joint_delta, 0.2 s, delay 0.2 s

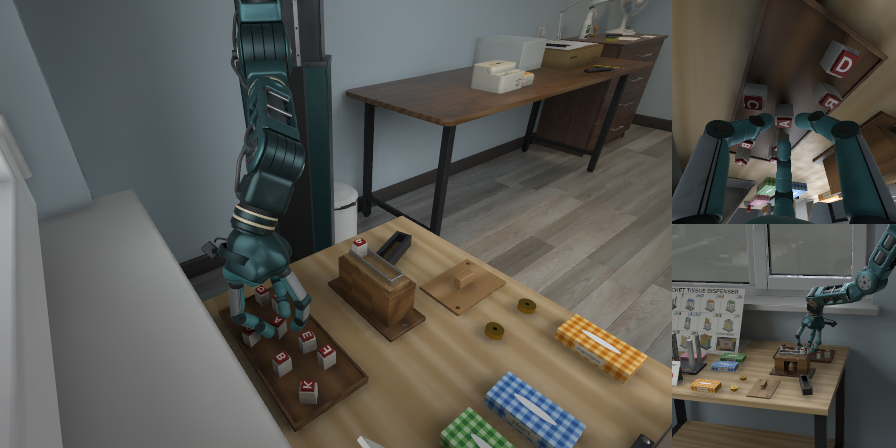R joints -14 22 53 -31 -55 -95, 539 101 42, 9 24 -97, -61 78 13, 31, tips 0 -24 153, 21 12 153, -21 12 152. Torso joints 782. Base. Camera 943 224 470, -85 -8 -53, -8 100 -2

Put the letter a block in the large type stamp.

R500505480494514510499t500503500i498499500m502499500 B500500500
